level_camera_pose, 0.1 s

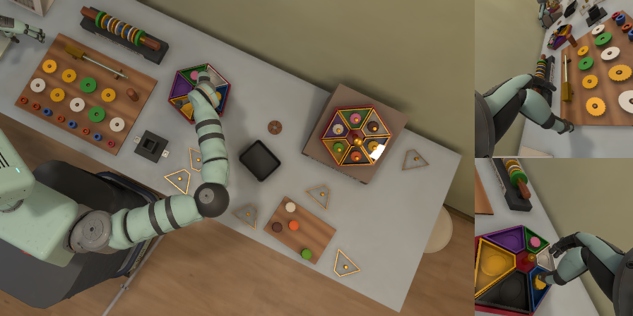R -85 1165 420, 0 100 0, 0 0 100, 40, tips 13 13 104, 20 65 105, 6 66 105. L -653 1131 567, 0 100 0, -99 0 -10, 68, tips 13 1 104, 20 -79 105, 6 -80 105. Base. Camera 1279, 2 99 16, 100 -2 0
R479791355500600500500500600040t500500500i500500500m500500500 L337783392500600500401500490068t500500500i500500500m500500500 B500500500

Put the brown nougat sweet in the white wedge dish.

R486791342500600500519500598041t500499500i500501500 Lt500499500i500501500
